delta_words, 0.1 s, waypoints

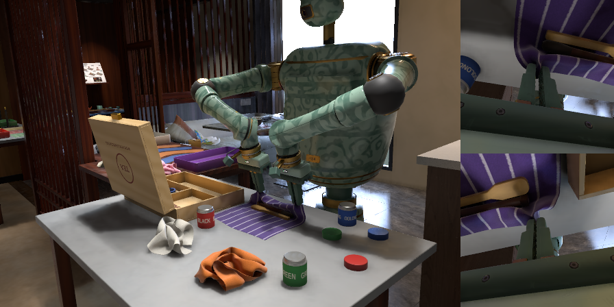R 81 378 1217, 20 97 15, -62 1 79, 2. L 181 380 1088, 18 97 15, -62 0 79, 7. Base. Camera 437, -1 21 98, 100 5 0

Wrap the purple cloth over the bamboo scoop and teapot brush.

R left 9 up 6 near 3 tipaway 4 tipright 4 open 2 L left 5 up 7 near 7 tipaway 3 tipright 4 close 2 B500500500
